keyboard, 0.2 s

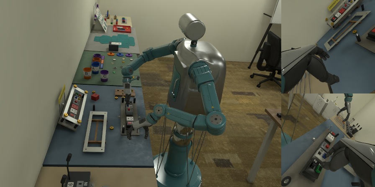R -7 953 1563, 0 100 -1, 4 -1 -100, 11, tips 15 28 124, 15 64 125, 6 43 74. L 68 901 1108, 0 100 0, 100 0 6, 73, tips 15 -3 124, 21 -91 126, 4 -91 125. Base. Camera 1023, 4 49 87, 100 -9 0

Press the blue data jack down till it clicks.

R> a2 r16 s3 k1 z2 index 1 1 0
